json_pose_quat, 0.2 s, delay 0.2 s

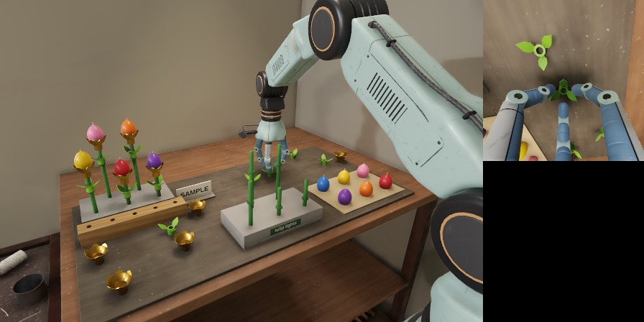R 500 -323 47, 0 0 -100, 41 -91 0, 30, tips 0 -23 147, 20 12 147, -19 11 147. Base. Camera 31 407 452, 57 -71 -41, -79 -62 -2
{"arm": {"position": [0.500, -0.323, 0.047], "rotation": [0.000, 0.978, 0.209, -0.001], "gripper": 0.030, "thumb": [0.000, -0.023, 0.147], "index": [0.020, 0.012, 0.147], "middle": [-0.019, 0.011, 0.147]}, "base": [0.000, 0.000, 0.000]}

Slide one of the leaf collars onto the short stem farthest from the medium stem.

{"arm": {"position": [0.500, -0.323, 0.027], "gripper": 0.014, "thumb": [0.000, -0.016, 0.147], "index": [0.014, 0.008, 0.147], "middle": [-0.014, 0.008, 0.147]}}
